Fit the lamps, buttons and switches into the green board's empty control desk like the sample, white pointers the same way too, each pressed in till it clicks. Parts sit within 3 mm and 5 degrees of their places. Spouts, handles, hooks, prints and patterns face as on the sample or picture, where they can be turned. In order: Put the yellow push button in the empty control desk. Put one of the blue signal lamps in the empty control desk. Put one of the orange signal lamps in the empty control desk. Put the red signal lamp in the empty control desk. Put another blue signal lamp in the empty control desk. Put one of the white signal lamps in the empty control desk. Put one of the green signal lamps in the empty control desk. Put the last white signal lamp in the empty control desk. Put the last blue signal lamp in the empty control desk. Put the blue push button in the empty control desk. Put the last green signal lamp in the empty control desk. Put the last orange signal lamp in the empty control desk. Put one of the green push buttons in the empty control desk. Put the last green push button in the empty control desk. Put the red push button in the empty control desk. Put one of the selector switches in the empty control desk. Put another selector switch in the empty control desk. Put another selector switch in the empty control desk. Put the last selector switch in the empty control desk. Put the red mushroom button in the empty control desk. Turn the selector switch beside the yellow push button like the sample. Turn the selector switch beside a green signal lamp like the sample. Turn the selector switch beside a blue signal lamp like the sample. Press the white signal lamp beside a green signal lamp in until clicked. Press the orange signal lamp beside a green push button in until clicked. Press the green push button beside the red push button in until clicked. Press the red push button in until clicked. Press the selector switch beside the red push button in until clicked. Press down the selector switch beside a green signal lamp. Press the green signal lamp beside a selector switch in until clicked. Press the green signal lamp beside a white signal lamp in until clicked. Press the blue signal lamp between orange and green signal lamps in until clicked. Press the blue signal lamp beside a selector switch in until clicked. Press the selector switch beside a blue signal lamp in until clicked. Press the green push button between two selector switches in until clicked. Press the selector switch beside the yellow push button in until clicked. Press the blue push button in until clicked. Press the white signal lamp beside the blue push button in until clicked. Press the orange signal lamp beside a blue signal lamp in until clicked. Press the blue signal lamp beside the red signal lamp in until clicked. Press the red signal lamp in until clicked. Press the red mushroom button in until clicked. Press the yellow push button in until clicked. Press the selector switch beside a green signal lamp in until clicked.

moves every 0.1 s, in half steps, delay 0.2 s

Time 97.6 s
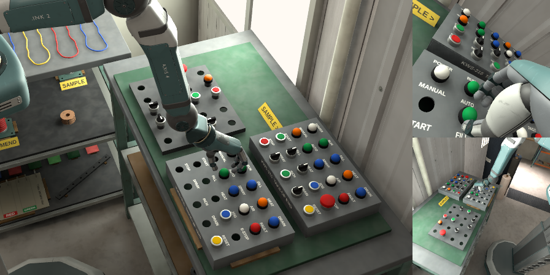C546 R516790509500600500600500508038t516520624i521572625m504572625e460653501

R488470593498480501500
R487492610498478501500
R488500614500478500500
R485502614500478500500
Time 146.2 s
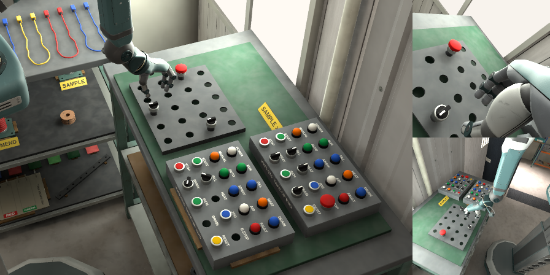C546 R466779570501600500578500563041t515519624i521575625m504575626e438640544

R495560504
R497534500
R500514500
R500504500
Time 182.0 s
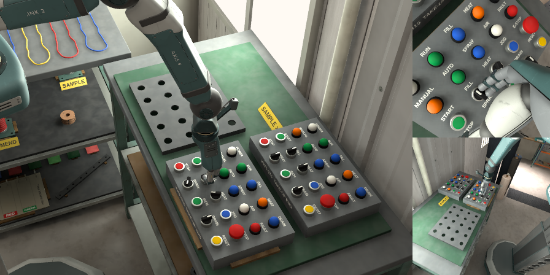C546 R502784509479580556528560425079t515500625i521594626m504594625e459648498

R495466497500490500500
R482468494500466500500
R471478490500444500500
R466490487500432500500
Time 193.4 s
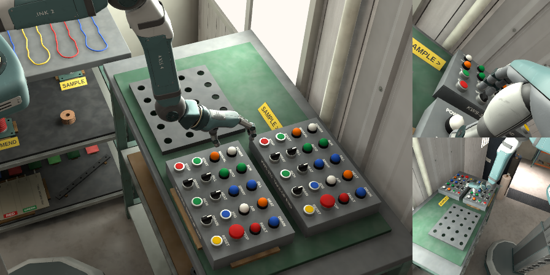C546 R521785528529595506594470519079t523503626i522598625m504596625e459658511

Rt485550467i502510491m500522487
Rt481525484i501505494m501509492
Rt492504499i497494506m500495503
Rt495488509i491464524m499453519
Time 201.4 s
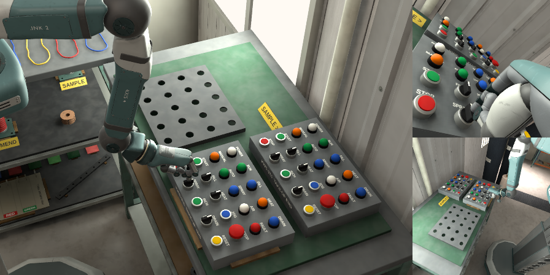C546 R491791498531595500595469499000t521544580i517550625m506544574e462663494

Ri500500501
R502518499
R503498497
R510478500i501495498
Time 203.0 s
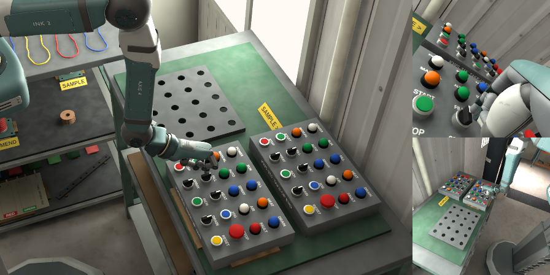C546 R503790503530595501595470503000t521544580i517548625m506544574e462660497

R494524499
R496520498i500497499
R502500499
R506478501i501496499
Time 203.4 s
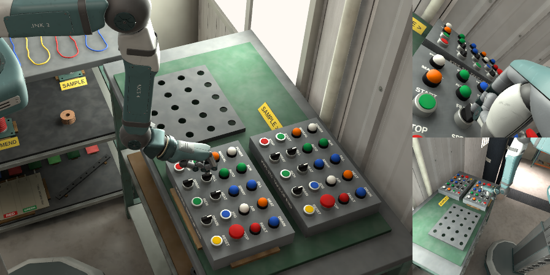C546 R503791503532595502595468503000t521544580i517550625m506544574e462662498

R521474506500498503500i501496499
R534480513498496501500i500499500
R548494520498496501500i500501500
R556502524500496500500
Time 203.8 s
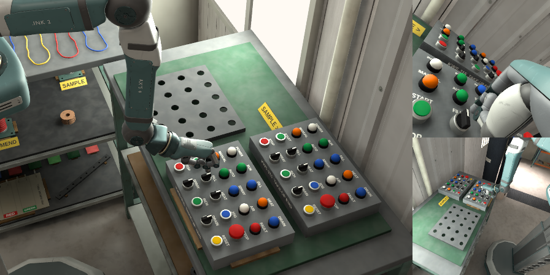C546 R505788504530595502595470504000t521544580i518547624m506544574e461658498

R541512518
R518520509500498500500i500502501
R503524503
R498526501
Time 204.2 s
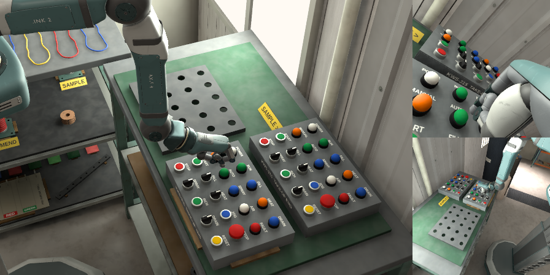C546 R514788508529596502595470506000t521544580i518545624m506544574e461659500

R497526500i499501500
R497524500
R496522498i499501500
R496516498
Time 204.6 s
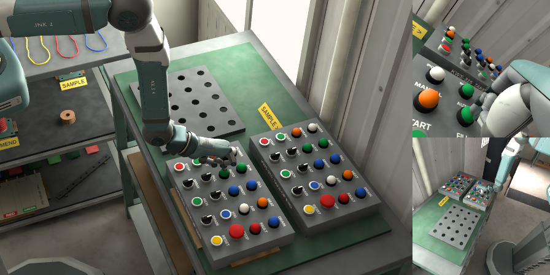C546 R515792508530595502595470507000t521544580i518547624m506544574e462663500

R499496498i500501500
R504476499
R521470506
R534478513500498500500i500501500
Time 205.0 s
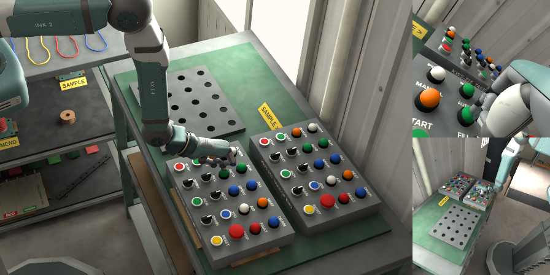C546 R515793508530595502595470507000t521544580i517547624m506544574e462663501

R549490522500496500500
R557500525500496500500i500501500
R541508518i499503501
R518514509
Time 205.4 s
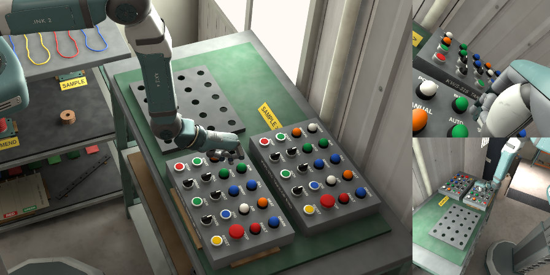C546 R521788511529596503595470508000t521543580i518545623m506544574e461660502

R503522503i499504501
R497526500i500502501
R497524500
R496522498
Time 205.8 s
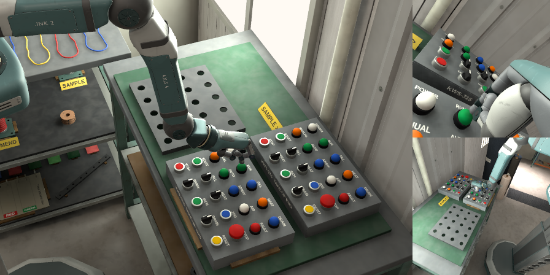C546 R527791513529596503595471509000t521543580i518546624m506544574e462664503

R494524499i499502501
R497518500
R502498499
R505476496
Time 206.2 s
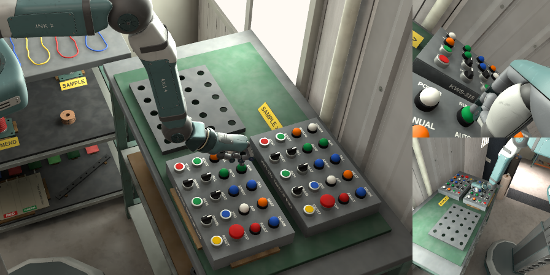C546 R527793513531595503595469509000t521544580i517548625m506544574e462667503

R512470480498504501500
R518478459500508500500
R527490439500512500500i500501500
R531500430500514500500
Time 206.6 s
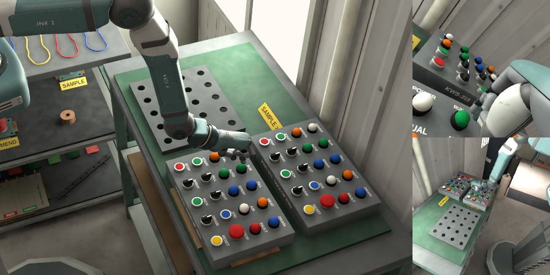C546 R528790513530595503595470509000t521544580i517547624m506544574e462662502

R520510449
R508514475500504500500i500502501
R501520492i500502501
R497526497
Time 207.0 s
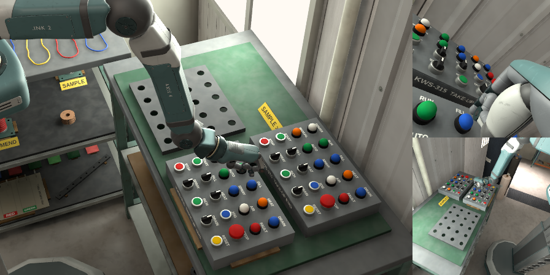C546 R533789500530596501596470501000t521544580i518545624m506544574e462663495

R497526497
R496522498i499501500
R494524499
R497518500
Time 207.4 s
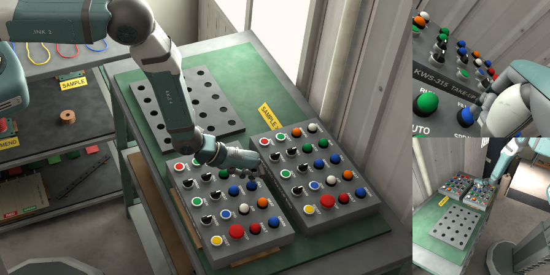C546 R533792499530595500595470500000t521544580i518547624m506544574e462667495

R500496497i499502501
R500476497i500501501
R486470493i499503501
R466478487500502500500i500501500
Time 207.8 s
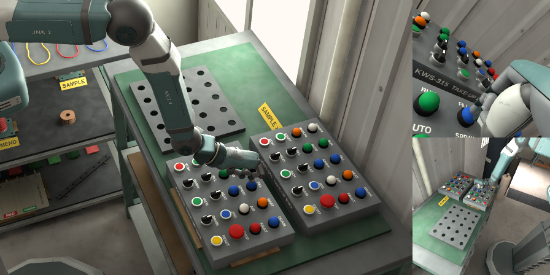C546 R533792499530595500595470500000t521544580i517546624m506544574e462667495

R448490478500504500500i500501500
R446500475500504500500
R462508482500504500500i500499500
R482516491i500498500
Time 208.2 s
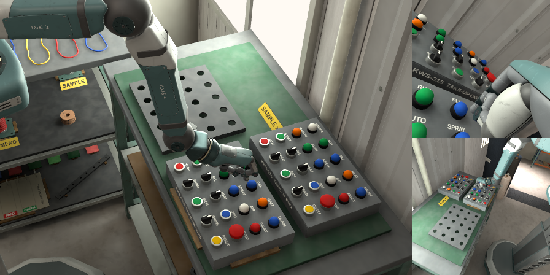C546 R527788496530595500595470498000t521544580i517548624m506544574e462661493

R493522498i500499500
R496526498
R497526500i500501500
R497522500
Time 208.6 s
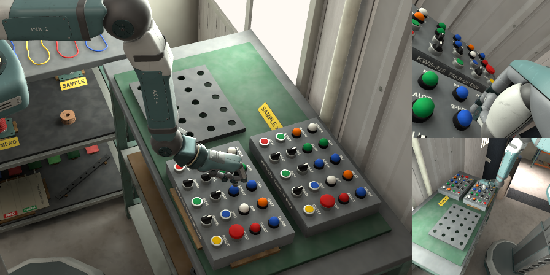C546 R521791493530595499595470497000t521544580i517547624m506544574e462662492

R494524499
Ri500502501
hold
Ri499503501
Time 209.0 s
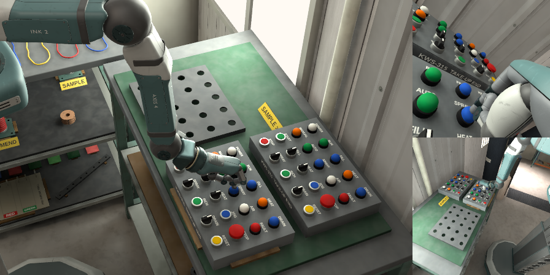C546 R521793493531595499595469497000t521544580i518546624m506544574e462665492

R497516500
R501494502
R502472499
R488466492i500499500
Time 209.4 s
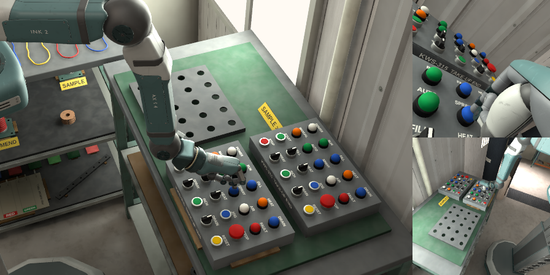C546 R521793494531595499595469497000t521544580i517549625m506544574e462665492

R467472486500504500500
R451486478500506500500
R446498475500506500500
R461504481
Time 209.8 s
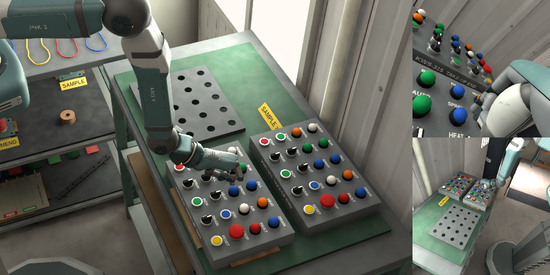C546 R518787492530595499595470496000t521544580i517548625m506544574e461658491

R481508492
R493514498
R499516498
R499518498
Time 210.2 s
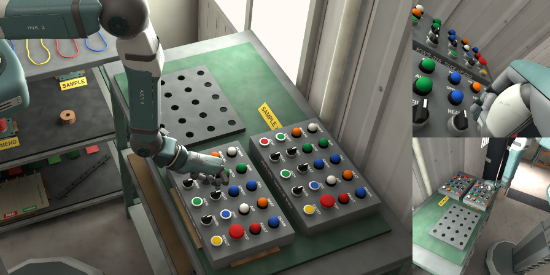C546 R510787488530595498595470493000t521544580i517548625m506544574e461658488

R497520500
R497520500
R496524501
hold
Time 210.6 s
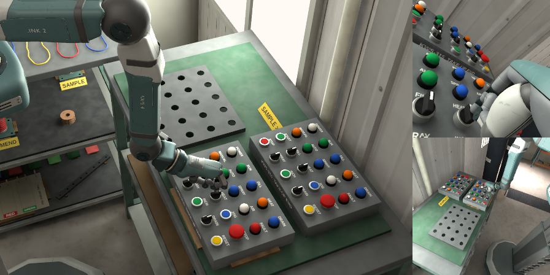C546 R510791488530595498595470493000t521544580i517548625m506544574e461661488

R498520501501500504500i500498500
R502500499
R502478499
R488472492498502501500i500498499
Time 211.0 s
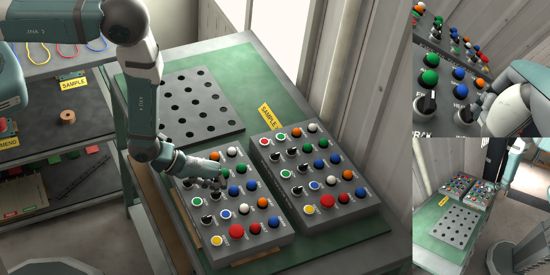C546 R509791488531595498595469493000t521544580i517549625m506544574e462662488

R467480486500504500500i500501500
R448498478500506500500
R446510475500506500500i500502501
R460522483500504500500
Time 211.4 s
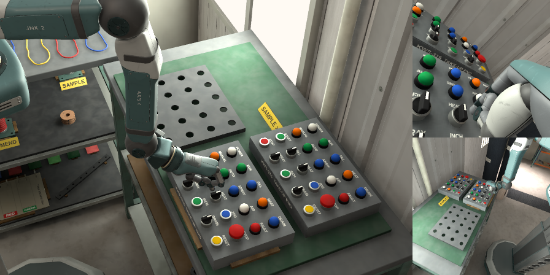C546 R506787487530595498595470491000t521544580i518545624m506544574e461657487

R480528491500502500500
R492532496i499502501
R496530498
R496526501
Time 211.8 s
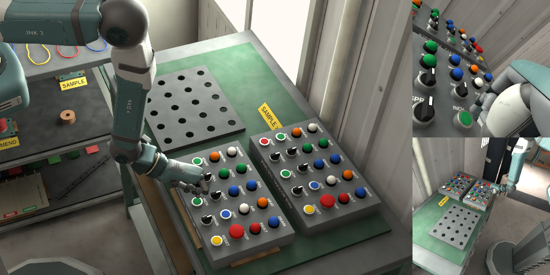C546 R498791483530595496595470488000t521544580i518547624m506544574e461661484

R493524501
R494526499500500503500
R499518498i500501500
R503494497
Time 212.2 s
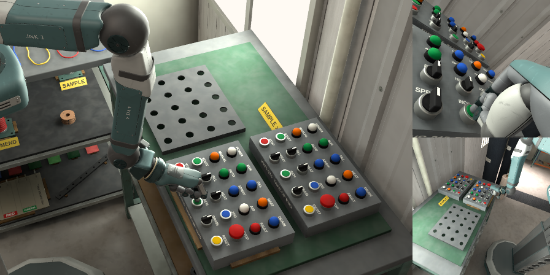C546 R497794483531595496594469488000t521544580i517548624m506544574e462665484

R508468494
R515456477500504503500i500501500
R518462459500510500500i500501500
R526480440500514500500
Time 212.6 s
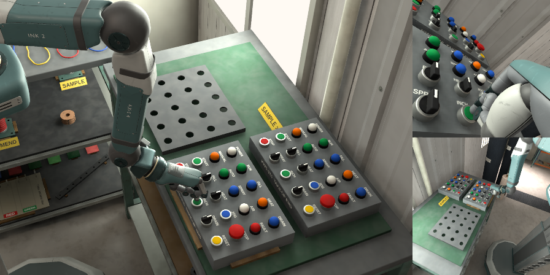C546 R498792483530595496595470488000t521544580i518546624m506544574e461662484

R534494431500514500500i500501500
R523504450500510500500i500501500
R508508475
R501512492i499503501
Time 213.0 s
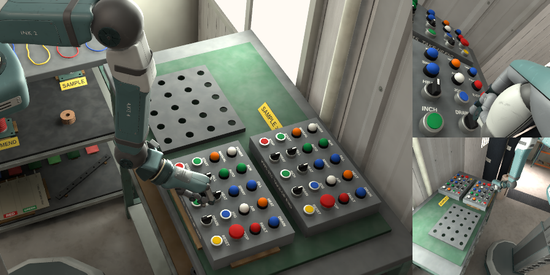C546 R503787472529596494593471480000t521543580i518545624m506544574e459657477

R500514497
R499518498500500500500i499504501
R497520500i500502501
R496520501
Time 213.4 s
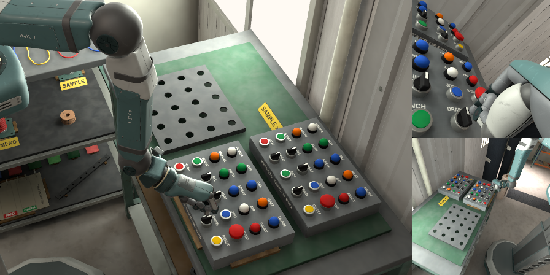C546 R504789469529596493593470478000t521543580i518545624m506544574e459659475

R496524501
R496524501i500501500
R497520500
R503500500
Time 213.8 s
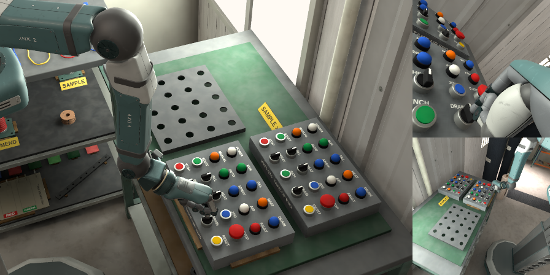C546 R504791469530595493592469478000t521544580i517548625m506544574e460662475

R506480501i500499500
R521472506500498503500i500498500
R534478513500496500500
R549498522500492500500i499500500
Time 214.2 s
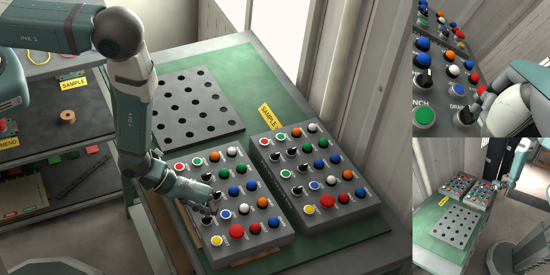C546 R504791469529595493593470478000t521544580i517548624m506544574e459660475

R557512525500492500500i500501500
R541522518
R518528509500498500500
R503528503
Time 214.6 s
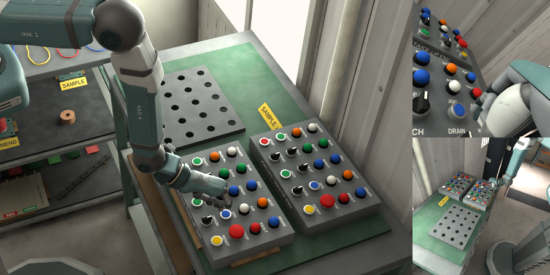C546 R514788472529596494594471482000t521544580i517548625m506544574e460659479

R496528501i500502501
R496524501
R493524501i499502501
R493526501i499502501
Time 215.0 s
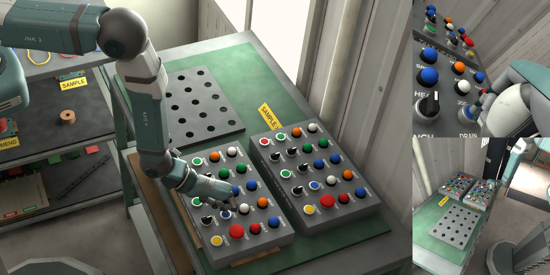C546 R516793474529596495594471483000t521544580i518545624m506544574e461665479

R497522500
R503498497
R509472498i500501500
R522462505498498501500
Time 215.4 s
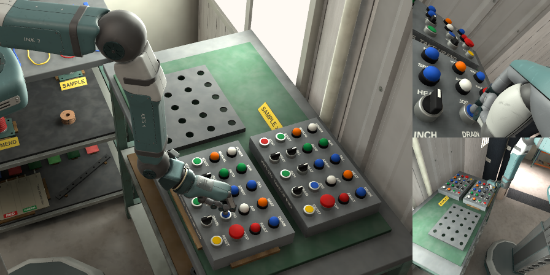C546 R515794474531595495594469483000t521544580i517548624m506544574e461666480

R533468514500496500500
R549484522500494500500i500502501
R559496524500494500500i500502501
R541508518500496500500
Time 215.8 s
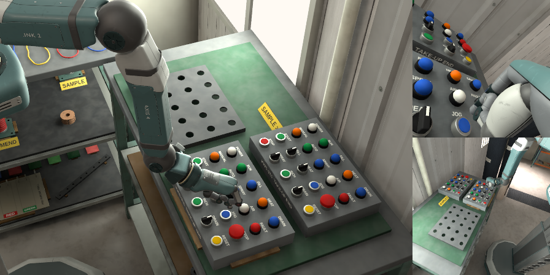C546 R519789475529596495594470485000t521544580i518546624m506544574e460660481

R518514509500498500500
R503520503
R498526501
R497526503
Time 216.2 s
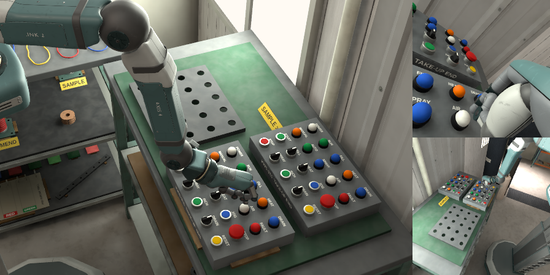C546 R528789478529596496595471487000t521544580i518547624m506544574e461663483

R496524501
Ri499501500
hold
hold
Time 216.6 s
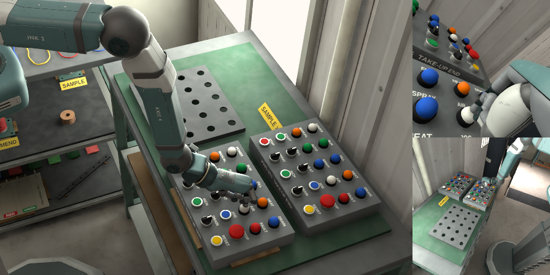C546 R528793479530595496594469488000t521544580i518548625m506544574e462666483

R496520501i499502501
R496516501
R497496500
R506476501
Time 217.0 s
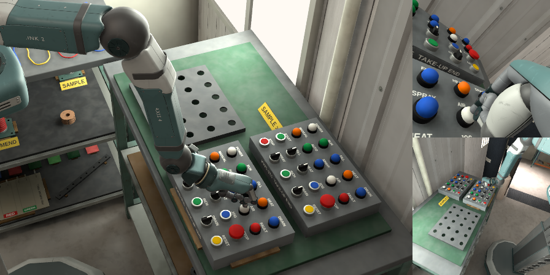C546 R528793479531595496594469488000t521544580i517547624m506544574e462667483

R521470506500498500500i500499500
R533478514500496500500i500499500
R549490522500496500500
R558500523500494500500i500499500
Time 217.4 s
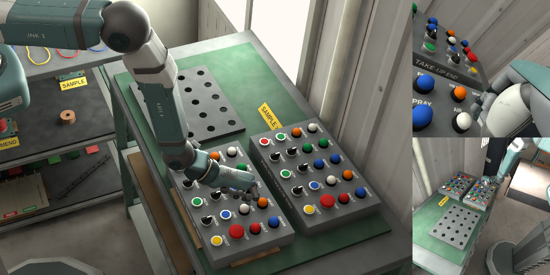C546 R529789479529595496595470488000t521544580i517549625m506544574e461663484

R542508517
R518516509
R503520503
R497526503
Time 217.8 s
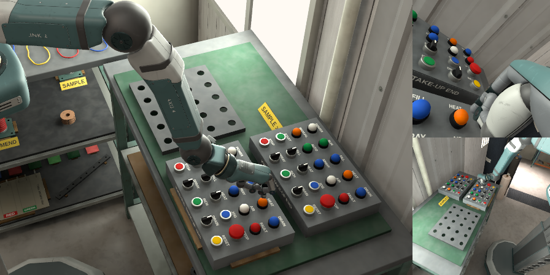C546 R539788483529596497595471491000t521544580i517549625m506544574e462666487

R498526501
R496524501
hold
R497518500
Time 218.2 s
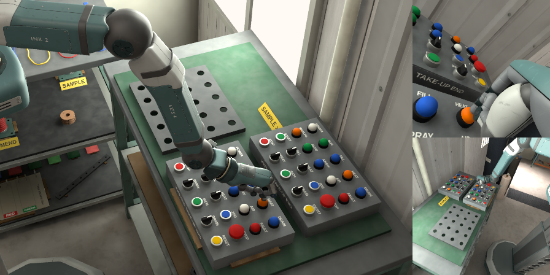C546 R540792484530595497595470492000t521544580i517546624m506544574e462670487

R500496500
R502476496i500502501
R512472480498504501500
R520478458500506500500i500501500
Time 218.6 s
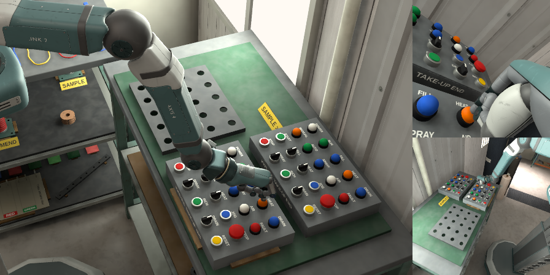C546 R540793484530595498595470491000t521544580i517547624m506544574e462670487

R527490439500510500500
R531500430500512500500
R520508449500508500500i500499500
R508514475i500498500
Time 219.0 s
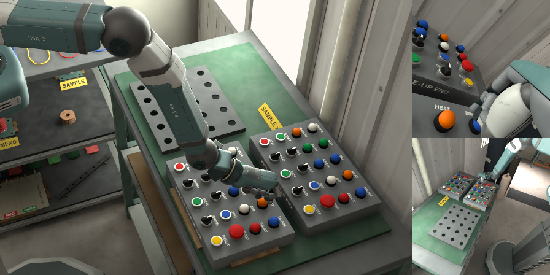C546 R543788476529596496595470487000t521544580i517548624m506544574e462667483

R499522493i500499500
R499526498
R497526500i500501500
R496522498
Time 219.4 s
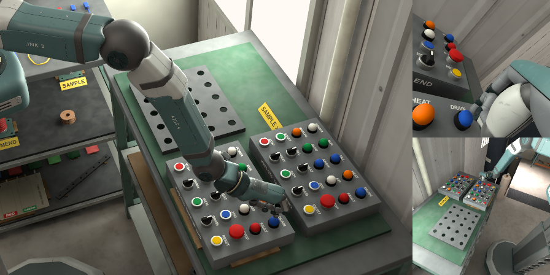C546 R546791469529596495594471484000t521544580i517547624m506544574e461672480

R494522499
R494518499
R497496500
R497476497i499503501
